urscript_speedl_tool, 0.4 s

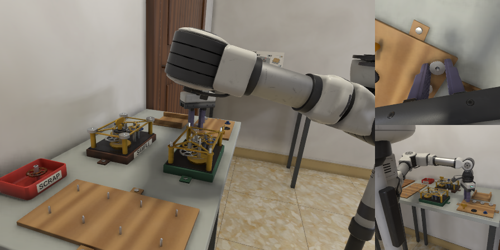R 44 272 769, 0 100 0, -92 0 -38, 25. Base. Camera 294, 2 33 94, 100 -6 0

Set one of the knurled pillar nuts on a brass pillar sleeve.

speedl(in_tool([0.001, 0.000, -0.012, 0.00, 0.00, 0.00]), a=5)
rq_move(211)
set_base([0.000, 0.000, 0.000])
